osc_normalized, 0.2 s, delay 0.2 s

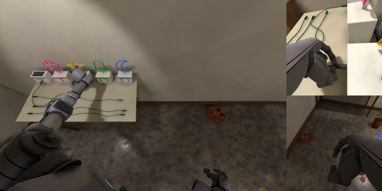R 333 -323 138, 31 33 -89, 40 -90 -19, 10, tips 16 29 108, 22 64 110, 5 43 74, -11 40 66, -27 38 60. L 285 780 33, 28 23 -93, 87 -46 15, 0, tips 13 -41 107, 21 -54 111, 5 -45 63, -12 -43 56, -28 -40 51. Base. Head 36 64. Camera 210 36 832, 35 26 -90, 59 -81 0

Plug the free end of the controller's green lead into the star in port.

[0.000, 0.000, 0.000, 0.000, 0.000, 0.000, 0.80, 0.000, 0.000, 0.000, 0.000, 0.000, 0.000, 0.000, 0.000, 0.000, 0.000, 0.000, 0.000, 0.000, 0.000, 0.000, 0.029, 0.011, 0.006, 0.005, -0.006, 0.007, 0.99, 0.000, 0.000, 0.000, 0.000, 0.000, 0.000, 0.000, 0.000, 0.000, 0.000, 0.000, 0.000, 0.000, 0.000, 0.000, -0.001, -0.001, 0.002, 0.000, 0.000]
